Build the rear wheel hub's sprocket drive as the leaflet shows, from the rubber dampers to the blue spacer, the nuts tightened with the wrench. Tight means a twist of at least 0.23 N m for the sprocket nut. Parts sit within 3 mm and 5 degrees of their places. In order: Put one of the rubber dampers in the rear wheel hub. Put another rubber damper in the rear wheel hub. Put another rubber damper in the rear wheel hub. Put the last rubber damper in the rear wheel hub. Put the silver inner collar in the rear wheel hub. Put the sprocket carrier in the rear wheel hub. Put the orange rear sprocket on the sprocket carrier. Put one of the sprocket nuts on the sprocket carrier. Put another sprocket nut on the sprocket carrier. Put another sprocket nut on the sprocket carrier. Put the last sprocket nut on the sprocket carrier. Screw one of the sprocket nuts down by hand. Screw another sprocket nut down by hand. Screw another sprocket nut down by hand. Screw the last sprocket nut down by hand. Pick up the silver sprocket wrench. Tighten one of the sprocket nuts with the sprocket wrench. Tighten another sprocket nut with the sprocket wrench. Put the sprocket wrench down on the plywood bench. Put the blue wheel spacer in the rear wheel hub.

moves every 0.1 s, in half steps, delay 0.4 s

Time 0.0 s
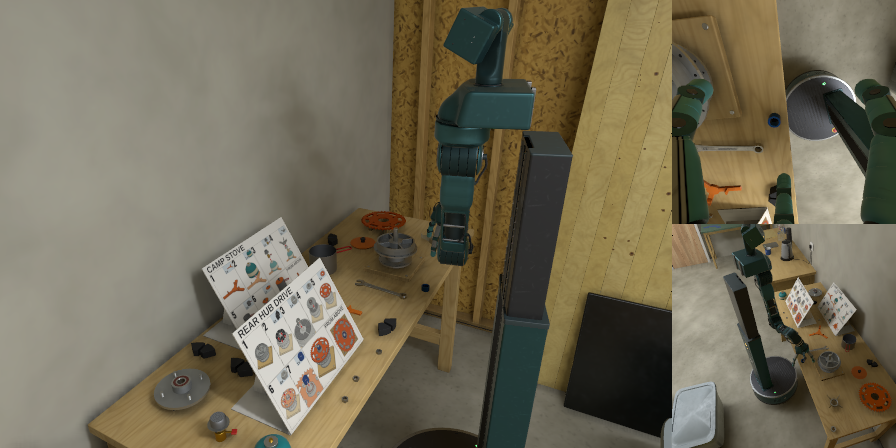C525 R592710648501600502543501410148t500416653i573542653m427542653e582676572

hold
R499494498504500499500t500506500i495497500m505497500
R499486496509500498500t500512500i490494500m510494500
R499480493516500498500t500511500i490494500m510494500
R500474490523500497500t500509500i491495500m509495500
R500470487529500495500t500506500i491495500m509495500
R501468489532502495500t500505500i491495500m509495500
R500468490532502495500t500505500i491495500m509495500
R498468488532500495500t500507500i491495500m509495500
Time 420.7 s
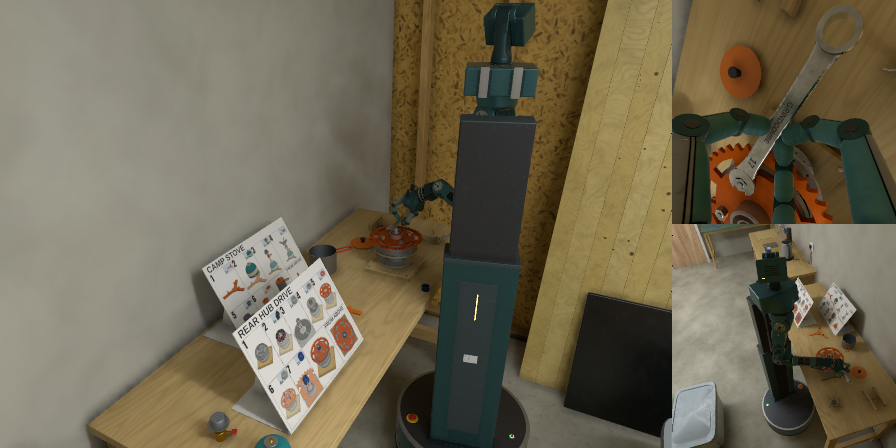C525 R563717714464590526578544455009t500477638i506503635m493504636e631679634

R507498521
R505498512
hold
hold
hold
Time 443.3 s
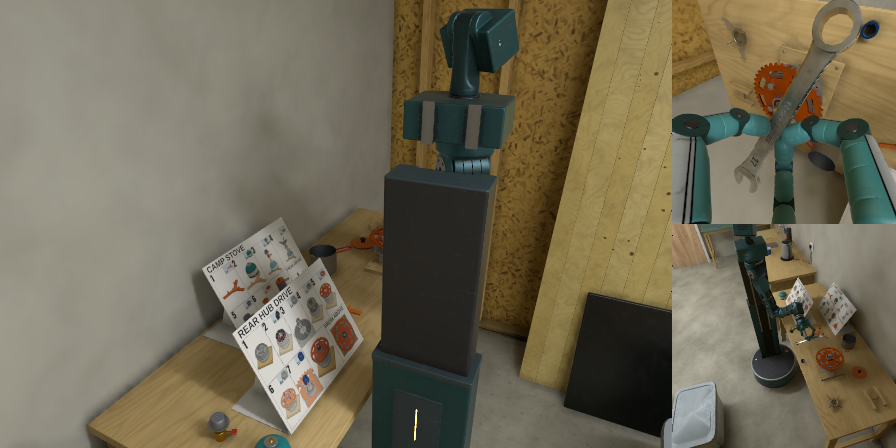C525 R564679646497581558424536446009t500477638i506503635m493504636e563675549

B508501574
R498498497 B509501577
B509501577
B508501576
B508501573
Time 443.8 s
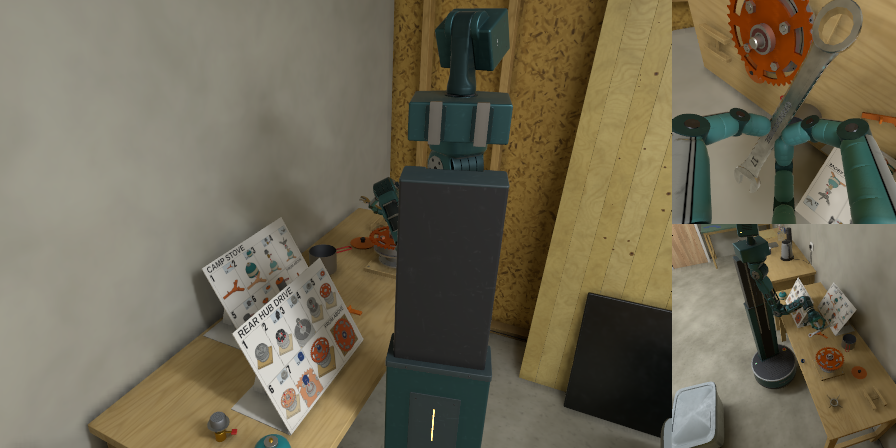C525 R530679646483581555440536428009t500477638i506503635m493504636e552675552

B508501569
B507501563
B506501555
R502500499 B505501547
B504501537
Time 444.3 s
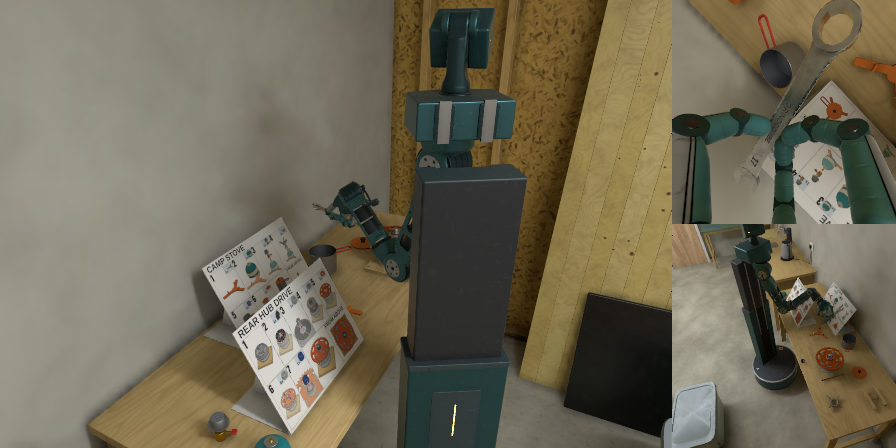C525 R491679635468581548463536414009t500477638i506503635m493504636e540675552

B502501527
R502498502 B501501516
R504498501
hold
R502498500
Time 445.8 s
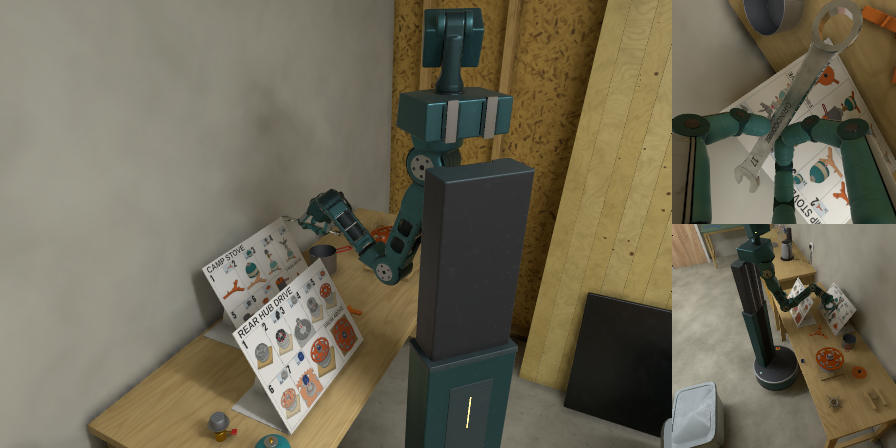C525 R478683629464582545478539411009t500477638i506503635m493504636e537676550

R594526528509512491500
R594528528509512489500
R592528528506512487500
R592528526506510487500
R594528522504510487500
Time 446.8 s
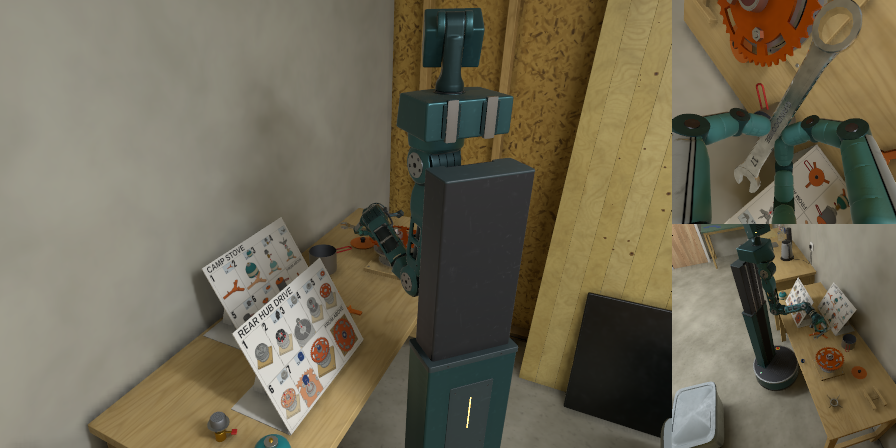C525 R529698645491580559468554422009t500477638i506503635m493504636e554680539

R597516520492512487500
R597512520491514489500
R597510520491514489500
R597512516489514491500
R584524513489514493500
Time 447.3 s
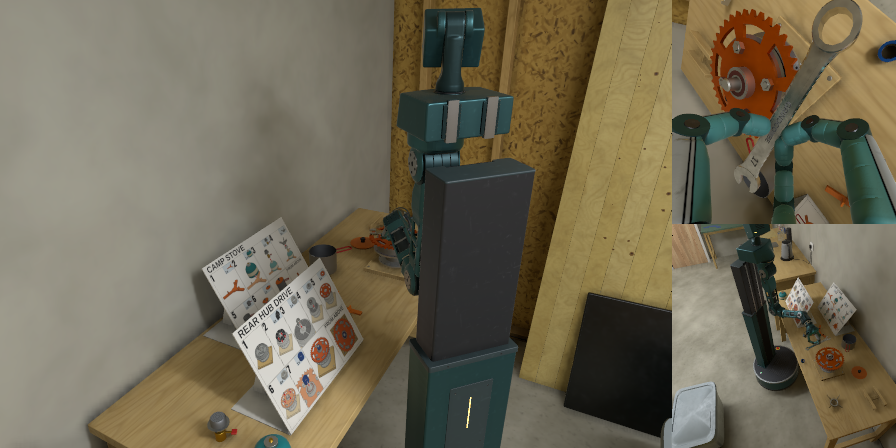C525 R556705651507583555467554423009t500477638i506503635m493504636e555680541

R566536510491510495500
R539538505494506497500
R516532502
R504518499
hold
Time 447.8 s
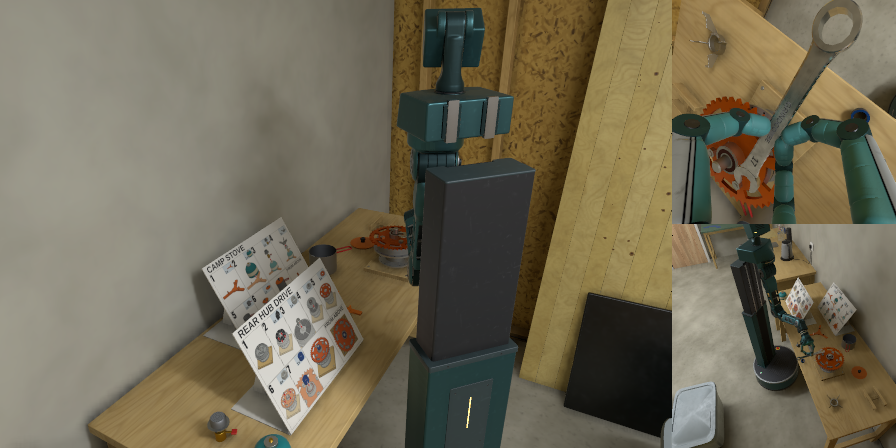C525 R581712655519587545462549422009t500477638i506503635m493504636e557679550

hold
R494500503502500500500
R493502505
R491500505
R490500503
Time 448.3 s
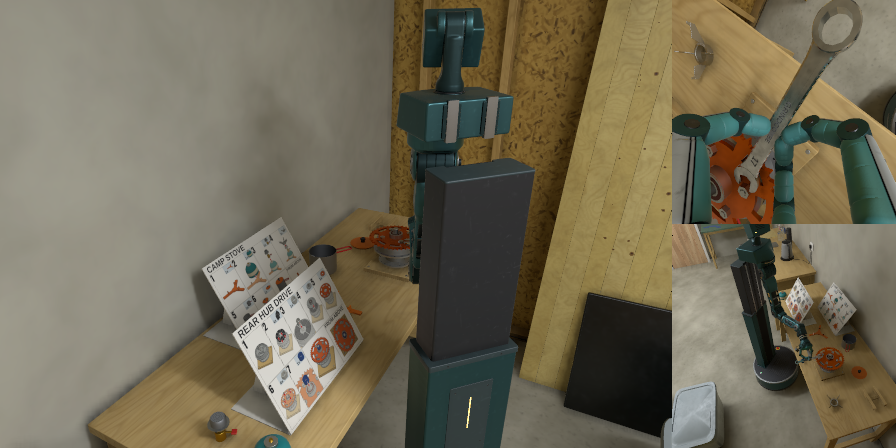C525 R583716655520588544461548422009t500477638i506503635m493504636e558678550

R490500499
R492500497
R487500494500506502500
R485500492500512500500
R487498494500510500500
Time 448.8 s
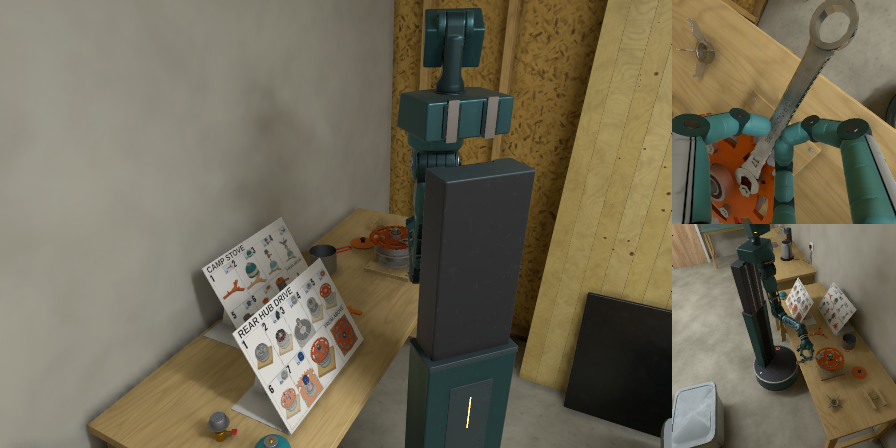C525 R581717656520587544461549422009t500477638i506503635m493504636e557678551

hold
hold
hold
R494500499502504500500
R488502498504508499500
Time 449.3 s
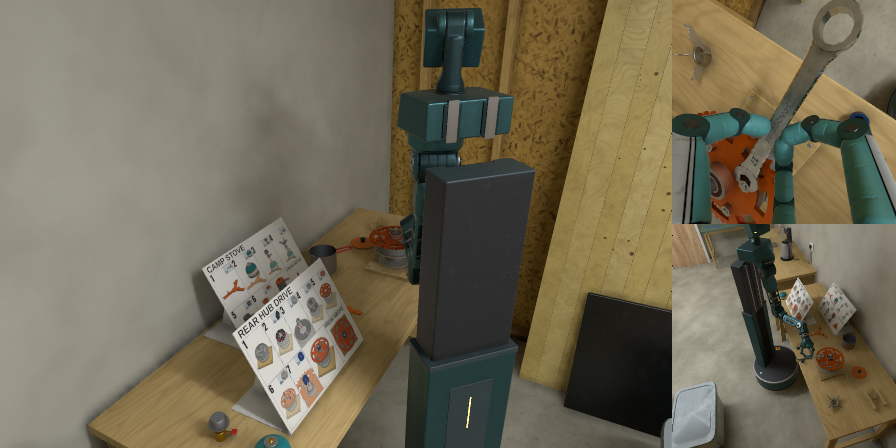C525 R579717654523587543456549425009t500477638i506503635m493504636e556679550

R486502498502506500500
R488500500500504500500
R490500497500508500500
R493500495500510500500
R496500497500506500500
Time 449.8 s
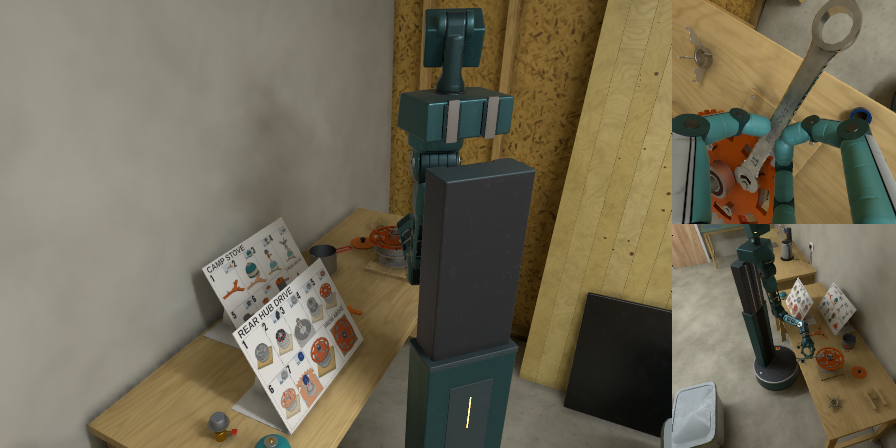C525 R577717654524587544453550427009t500477638i506503635m493504636e556679550

hold
R500498500500502500500
R500498500
hold
R498500498500502500500
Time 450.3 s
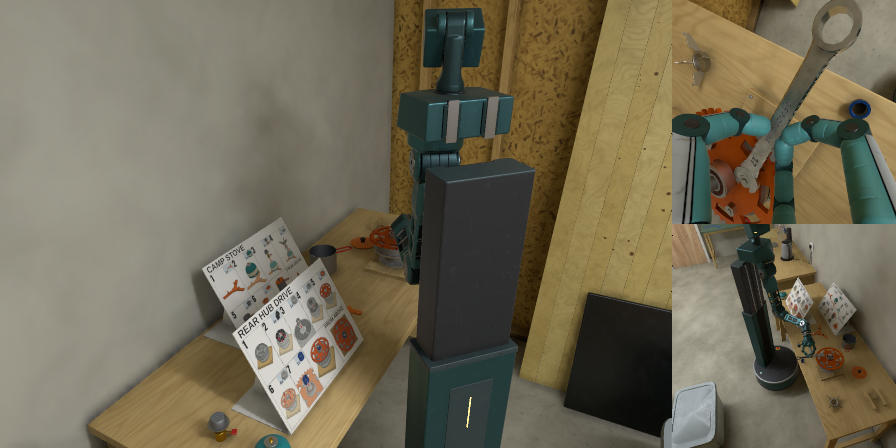C525 R575717653527587542449550430009t500477638i506503635m493504636e555678551

R493500491500514500500
R486500486500526500500
R482498482500530500500
R480498484500530500500
R487500490500520500500
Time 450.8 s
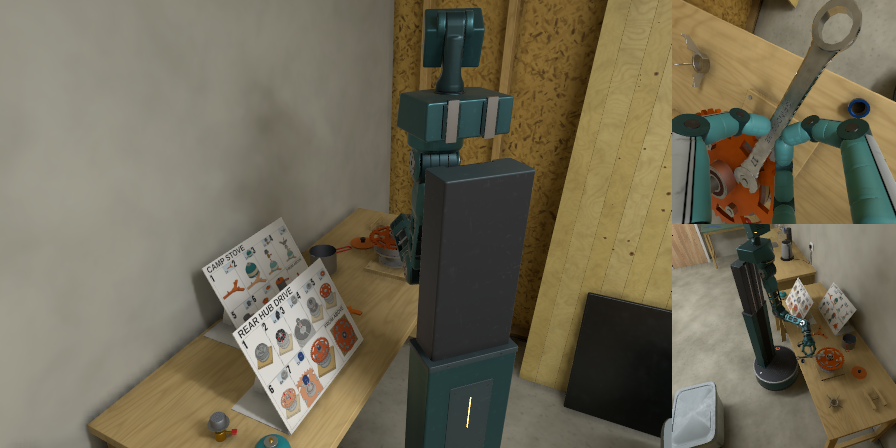C525 R575717652529587541446550432009t500477638i506503635m493504636e554678551

hold
hold
hold
R491498493500514500500
R480500488500528500500
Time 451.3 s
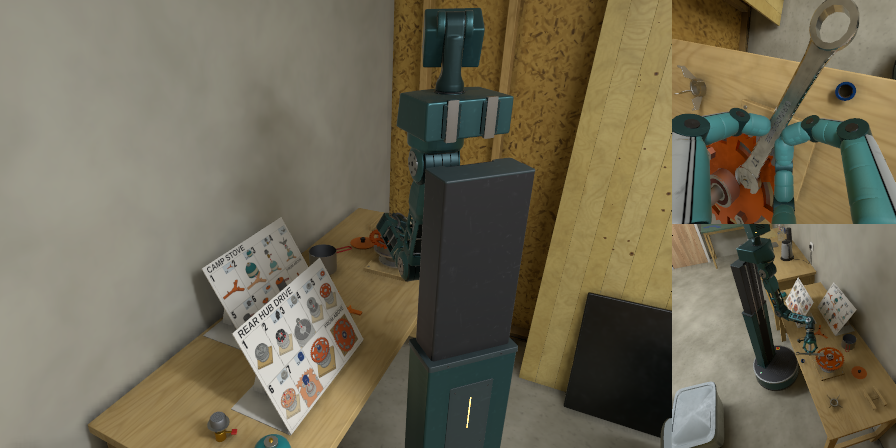C525 R571717649536587534433550445009t500477638i506503635m493504636e552677555

R476500487500532500500
R476498489500532500500
R475498491498532500500
R475500493498530500500
R483498496500518500500
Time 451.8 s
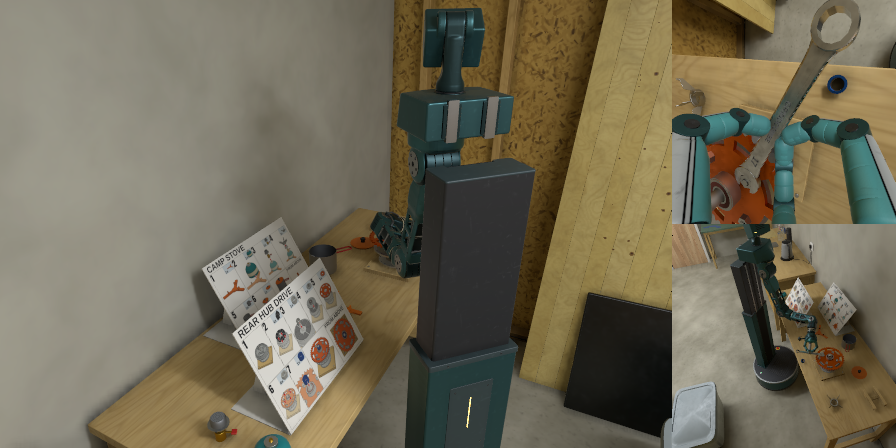C525 R568717647541587528425550456009t500477638i506503635m493504636e549676559

hold
hold
hold
R488500498500512500500
R477500497500524500500
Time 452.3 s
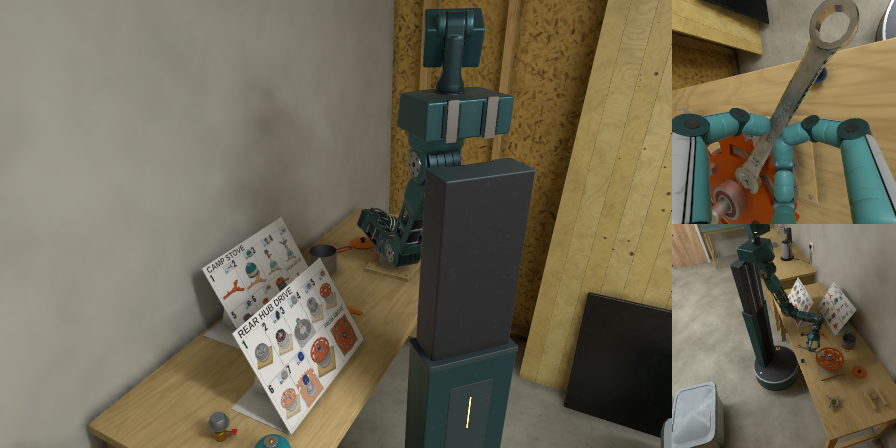C525 R564717645546586519418550472009t500476638i506503635m493504636e544673567

R473500497500528500500
R473500497500530502500
R472498500500530502500
R474498501498526500500
R482498500498516500500
hold
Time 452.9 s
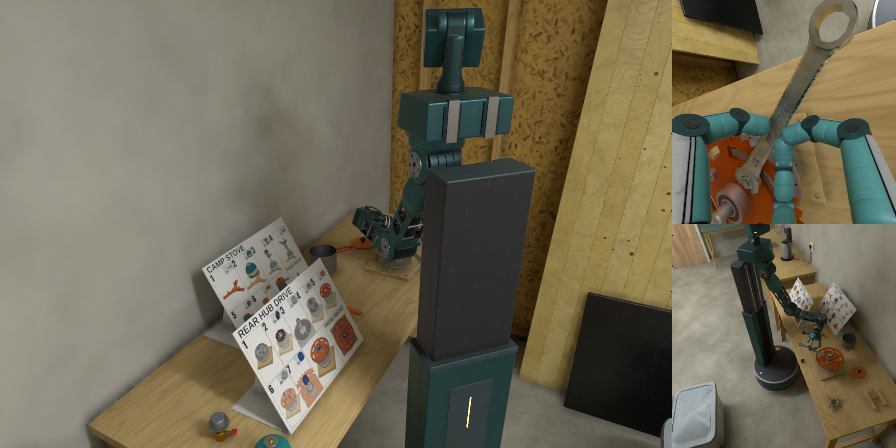C525 R560717644549586511415550487009t500476639i506503635m493504636e540667575

hold
hold
R482500502500514502500
R474500503500524500500
R478498503500518500500
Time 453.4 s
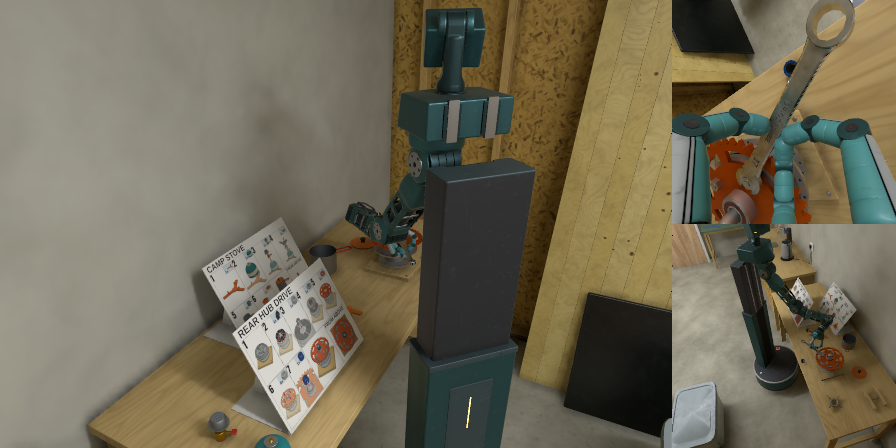C525 R557717644550586503413550500009t500476639i506503635m493504636e536662582

hold
hold
hold
R504500499500486502500
R512500498500476500500
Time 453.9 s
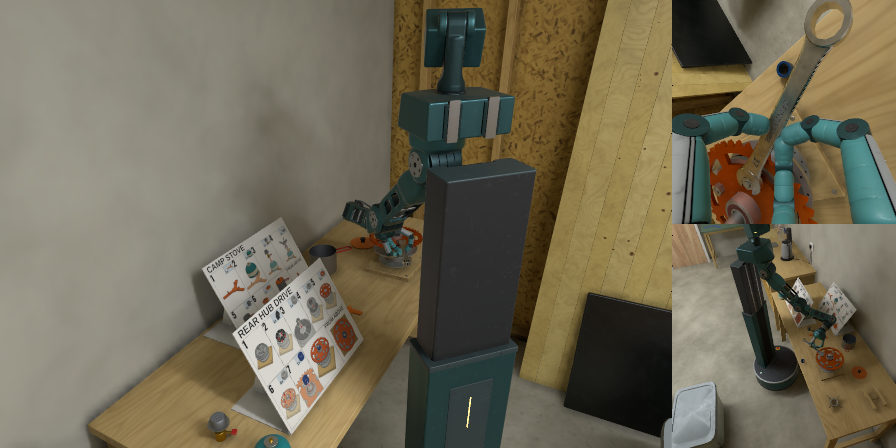C525 R554717644550586497414550511009t500476639i506503635m493504636e533655590

R510498499500482500500
hold
hold
R502502500
R503500492
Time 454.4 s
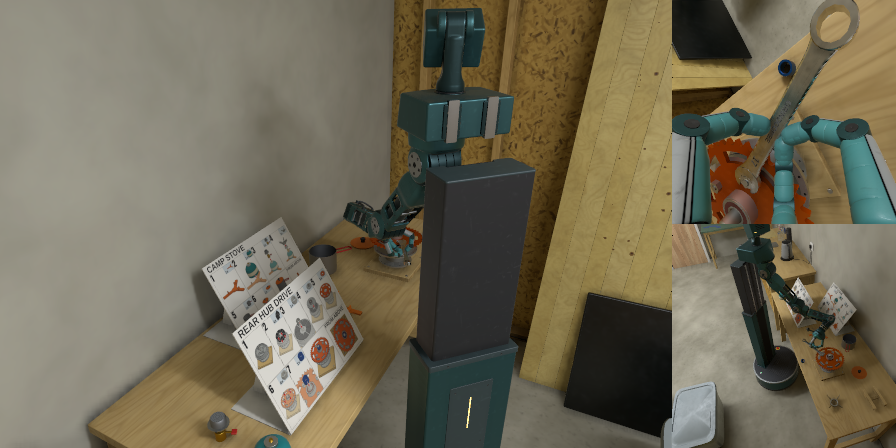C525 R555717644550587502413550502009t500477638i506503635m493504636e536661583

R506498481
R507498475
R505498477
R504498487
R501500496500500498500
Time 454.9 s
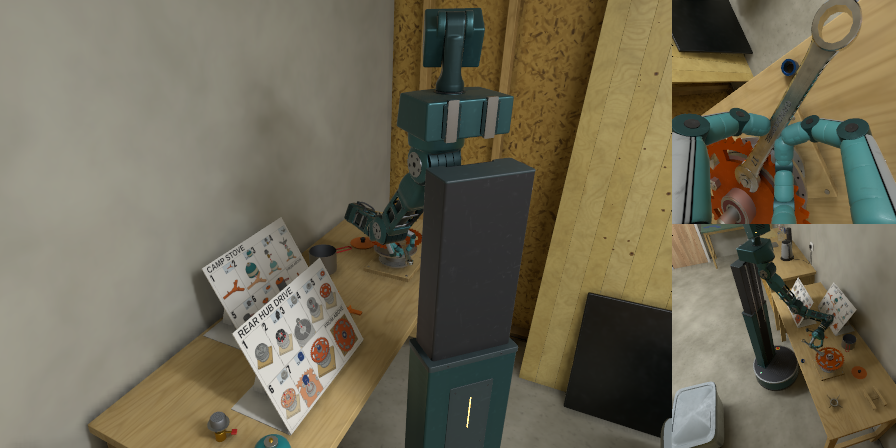C525 R556717643549587502413549501009t500477638i506503635m493504636e537663581

hold
hold
hold
R500498500
R500492500
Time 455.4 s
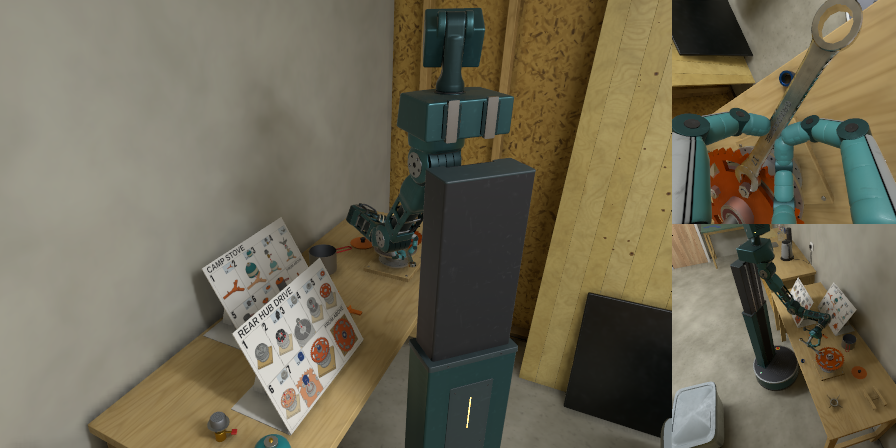C525 R557717639550587502413550501009t500477638i506503635m493504636e538666577

R500482500
R499470504502496502500
R497462510506490501500
R494468515510482501500
R490484519516474502500
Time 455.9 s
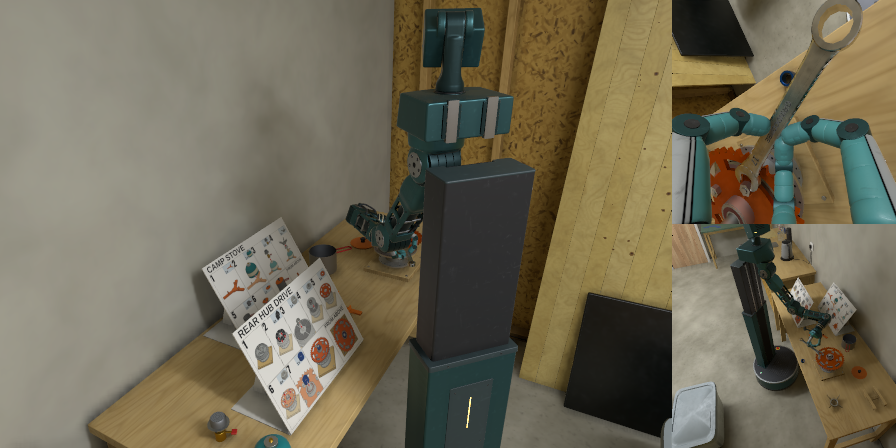C525 R557715639550587502413550501009t500477638i506503635m493504636e538666577

R489500522520472501500
R487508522520470501500
R487514522520470501500
R486518518520470499500
R485516510522470499500
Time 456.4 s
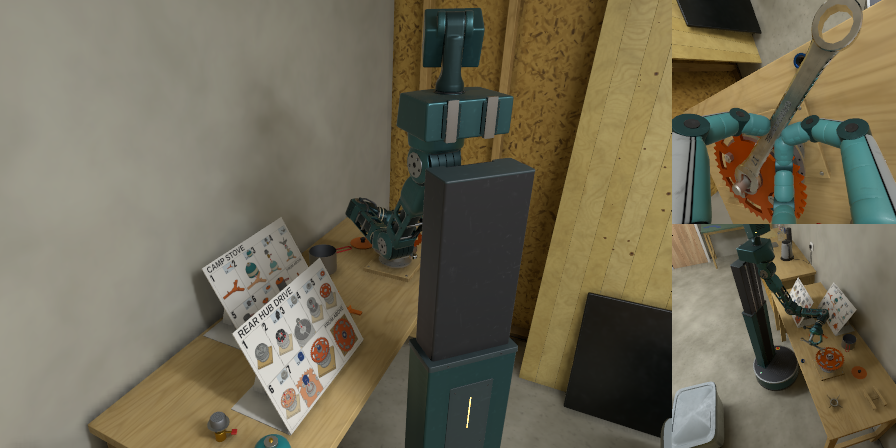C525 R555709644546586521413549490009t500477638i506503635m493504636e540670570

R484512500523470503500
R481506476519472508500
R481496444514472514500
R481502434502472516500
R485520445489474511500
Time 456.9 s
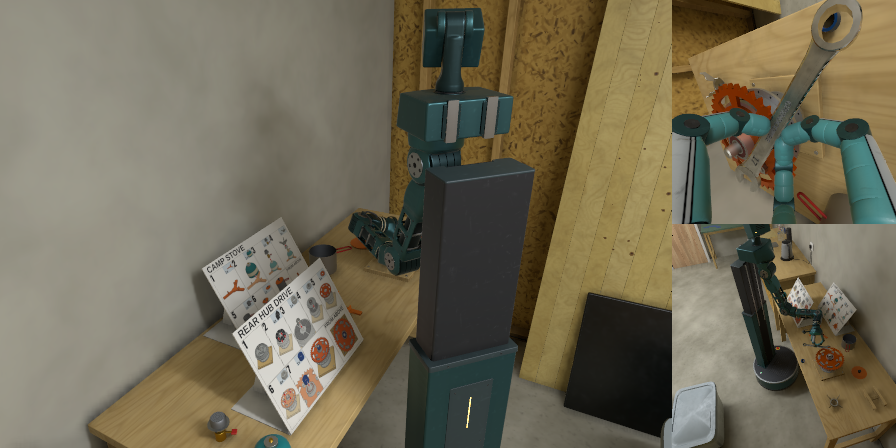C525 R551713649535580550418551476009t500477638i506503635m493504636e545676556

R483538466481474507500
R482546486474474505500
R484544498472476502500
R482538502470480500500
R482534500470482500500
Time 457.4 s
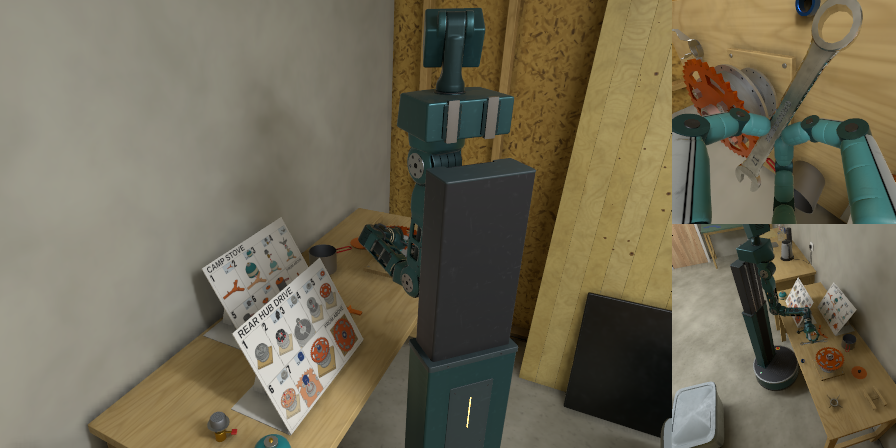C525 R545718635512583554421541454009t500477638i506503635m493504636e554680538

R480530501470482500500
R480530503468482500500
R480530505468482502500
R480536503470484502500
R482542502472486500500
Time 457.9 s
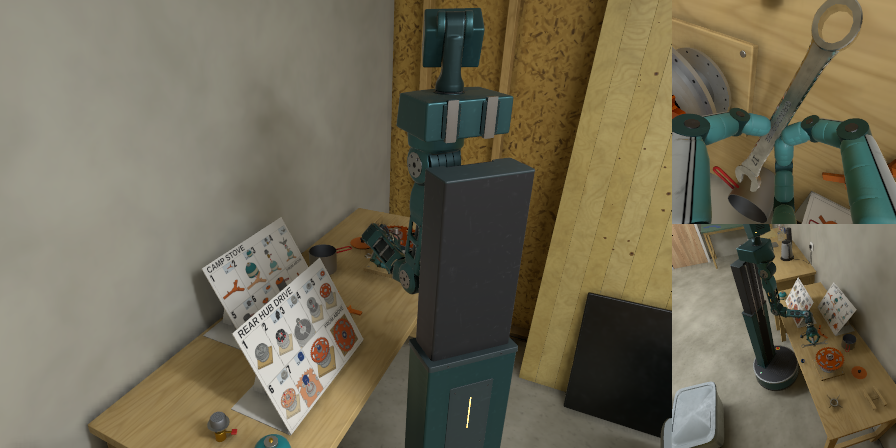C525 R539729635503596529433524430009t500477638i506503635m493504636e551679544

R486542502478490499500
R490540501486494500500
R496528499
hold
R500502498
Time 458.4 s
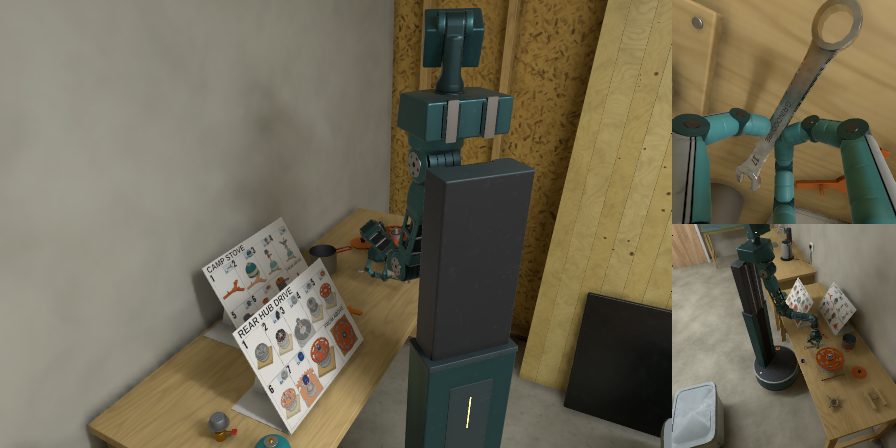C525 R534740635501600502443502418009t500477638i506503635m493504636e547676557

hold
hold
R500508500
R500518500
R500522500
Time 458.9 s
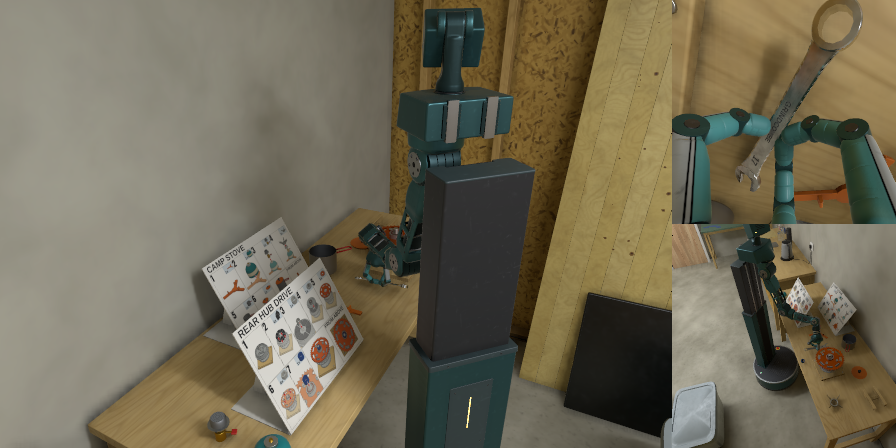C525 R534744634500600500444500417009t500477638i506503635m493504636e546676559

R500522500
R500520500
R500518500
R500512500
hold
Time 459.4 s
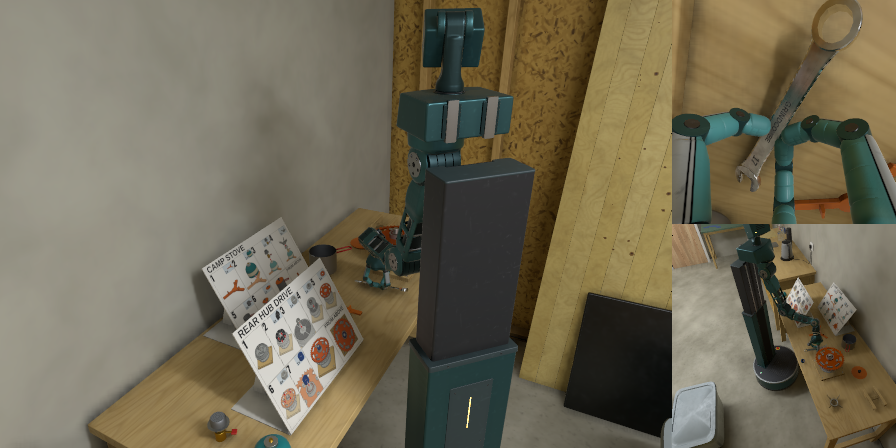C525 R534748634501600500444500417009t500477638i506503635m493504636e546675560

Rt500504497i501500498m500500498
Rt500500499i510506501m491505500
Rt500497499i516509501m485509501
Rt500497500i516509502m484509502
Rt500497501m489507501
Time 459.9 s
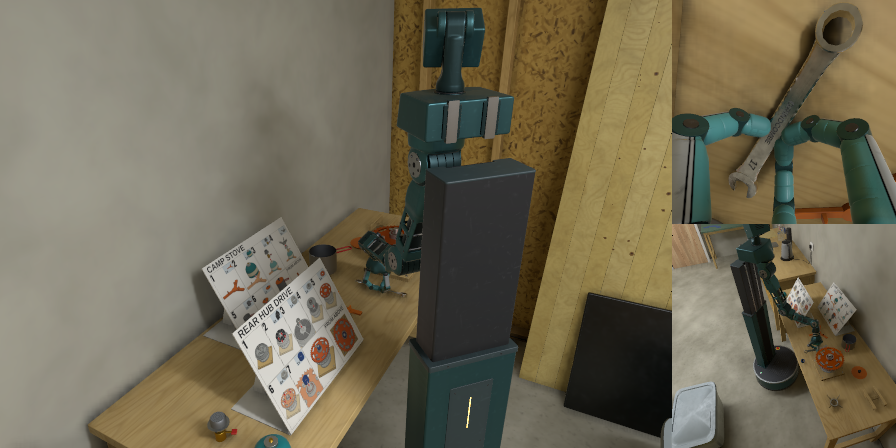C525 R534750634501600501444501417009t500477637i506504635m493504635e546675560

Ri504502501m496503501
hold
hold
hold
hold
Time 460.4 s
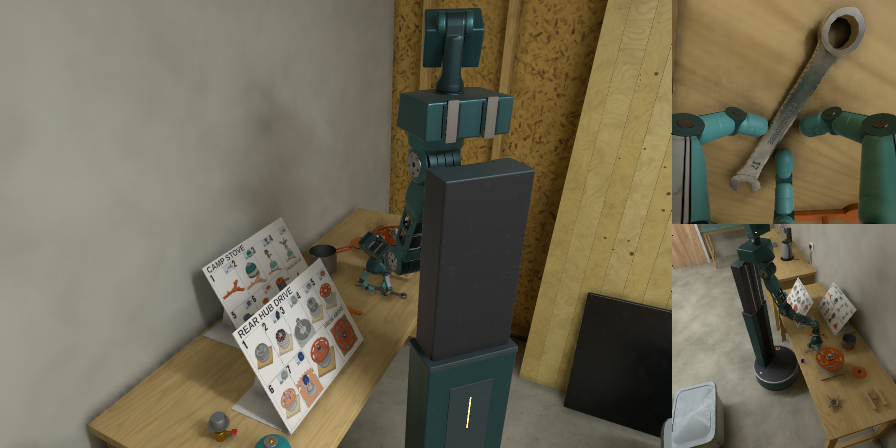C525 R534751634500600500444500417037t500473637i523513636m476514637e546675560

hold
R500492500
R500484500
R500478500
R502472500t500499500i502501500m499501500
R506460499502504502500t500497500i503502500m498501500
R514452498506510503500
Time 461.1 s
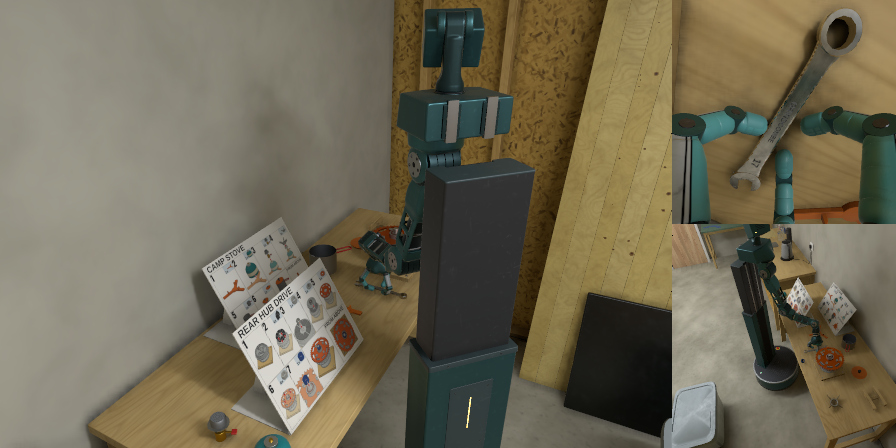C525 R534749635500600500444500417037t500473637i523513637m477514637e546675560

R528468496515518504500
R540490497519526504500
R546502496519532504500
R550500498517534504500
R554494497513536504500
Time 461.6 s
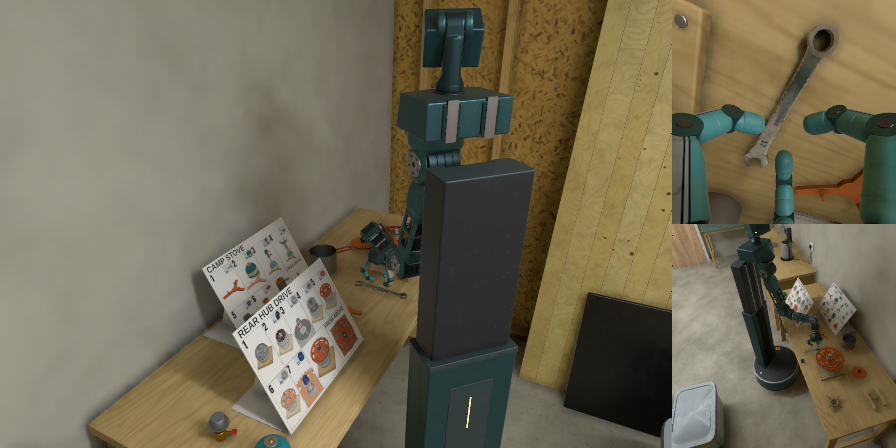C525 R537740634499600506438504422042t500471637i526515637m475515637e549677555

R558486497511536505500
R562488498504536503500
R563492502499538504500
R559494504492536503500
R557496507486534502500
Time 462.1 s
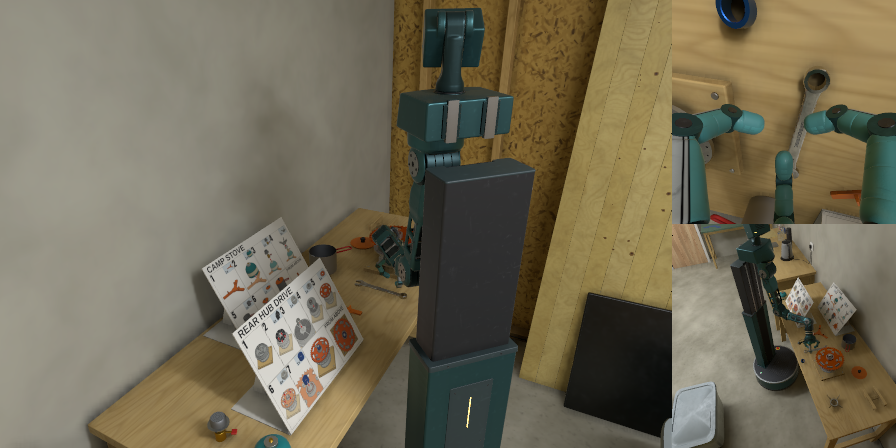C525 R551738634499598521416510447043t500470637i526515637m475515637e552679548

R551492507484534502500
R549486506482534504500
R543490505482530504500
R539500505482526502500
R527514503486518502500
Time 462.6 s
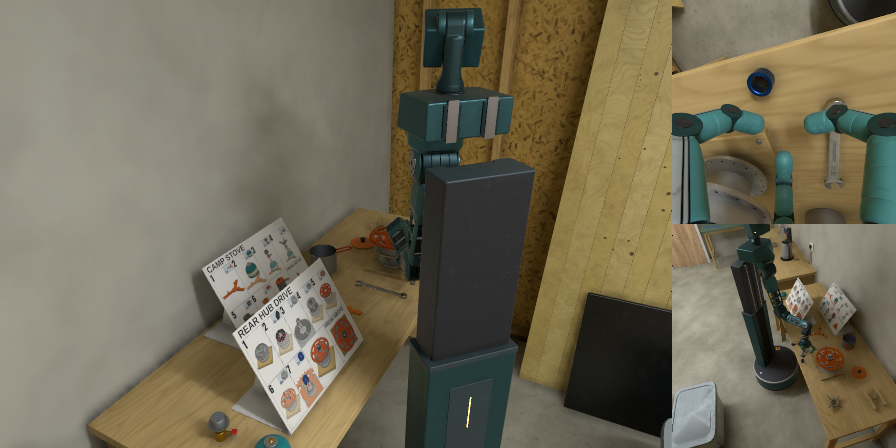C525 R567736635501599513403504478043t500470637i526515637m475515637e554677557

R514524500494510501500
R504520499498504500500
hold
R500500500
hold
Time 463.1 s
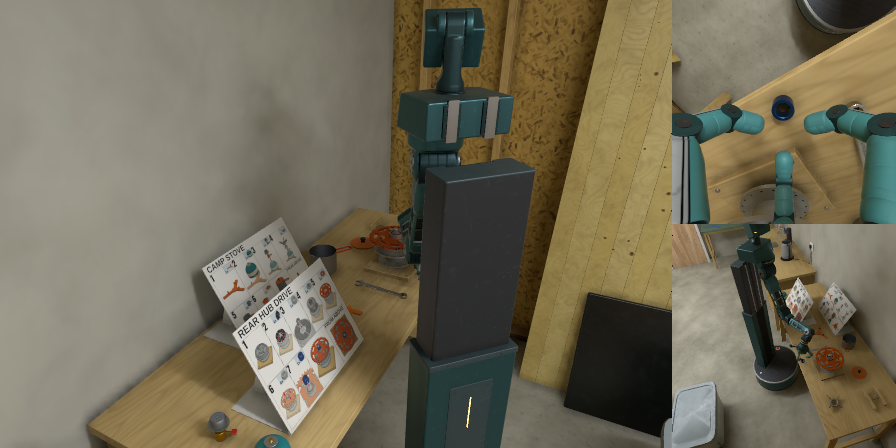C525 R576738635500600500400500498043t500470637i526515637m475515637e557672569

R500502500
R500516500
R500532500
R500540500
R500542500
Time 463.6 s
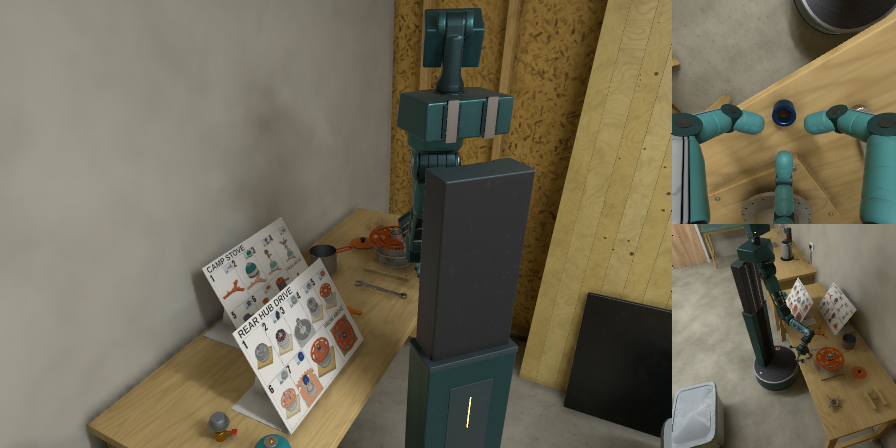C525 R576739635500600500400500499043t500470637i526515637m475515637e557672569

R500538500
R500530500
R500516500
hold
hold
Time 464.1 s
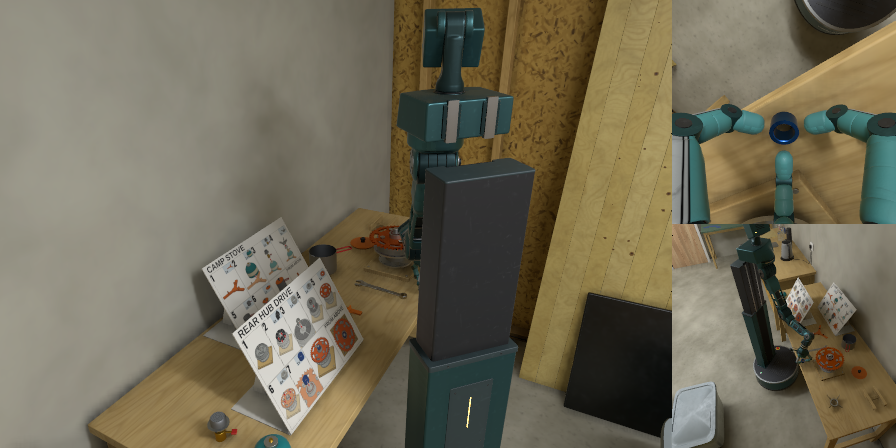C525 R576749635500600500400500498043t500470637i526515637m475515637e557671572

Rt500505500i497498500m503498500
Rt500507500i495497500m505497500
hold
Rt500504499i495497499m505497499
Rt500503500i495497500m505497500
Rm505497500
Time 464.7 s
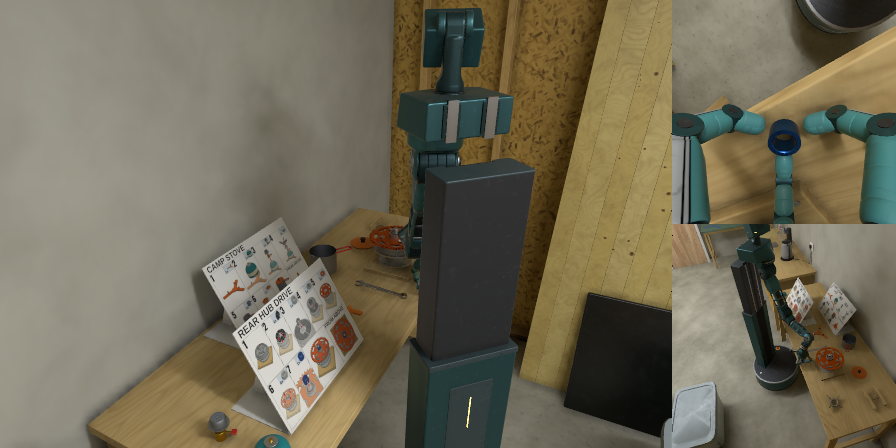C525 R576751635500600500400500498037t500474637i524514637m477513637e557670573

Rt500498500i499500500m501500500
Rt500501497i495497496m505497496
Rt500505495i491495493m509495493
Rt500509495i488493492m512493492
Rt500508496
